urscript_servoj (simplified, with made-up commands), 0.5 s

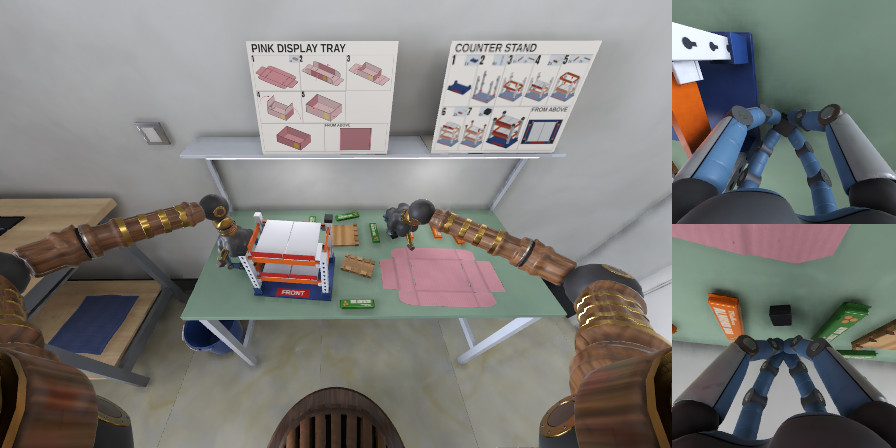R joints 56 69 -100 104 39 -60 1, 807 -247 51, 59 9 -81, 41 82 39, 2, tips 0 -12 178, 10 0 178, -1 11 179, -10 -1 179. L joints 64 82 -107 105 85 -73 -6, 616 334 29, -5 -13 -99, -67 74 -7, 22, tips 0 21 178, 20 1 178, 0 -21 178, -22 -1 178. Torso joints 319. Base. Head 0 46. Camera 119 1 765, 69 0 -72, 0 -100 0
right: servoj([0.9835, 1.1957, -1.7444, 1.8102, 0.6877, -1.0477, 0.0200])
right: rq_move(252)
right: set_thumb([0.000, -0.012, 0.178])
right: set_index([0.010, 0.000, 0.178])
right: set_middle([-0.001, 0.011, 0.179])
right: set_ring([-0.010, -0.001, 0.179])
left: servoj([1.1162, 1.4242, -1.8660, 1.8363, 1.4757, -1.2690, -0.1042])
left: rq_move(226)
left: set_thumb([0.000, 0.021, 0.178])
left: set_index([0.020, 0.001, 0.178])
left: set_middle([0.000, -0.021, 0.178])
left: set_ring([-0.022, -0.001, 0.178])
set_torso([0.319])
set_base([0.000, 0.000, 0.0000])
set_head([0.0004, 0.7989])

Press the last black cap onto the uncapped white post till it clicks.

right: servoj([0.8979, 1.2119, -1.6237, 1.7372, 0.8799, -1.3071, 0.2723])
right: rq_move(197)
right: set_thumb([0.000, -0.032, 0.179])
right: set_index([0.032, -0.001, 0.179])
right: set_middle([0.001, 0.033, 0.179])
right: set_ring([-0.032, -0.001, 0.179])
left: servoj([1.1643, 1.5533, -1.7068, 1.8926, 1.6405, -1.3481, 0.1125])
left: rq_move(245)
left: set_thumb([0.000, 0.011, 0.173])
left: set_index([0.004, 0.000, 0.169])
left: set_middle([-0.001, -0.005, 0.170])
left: set_ring([-0.006, 0.001, 0.169])
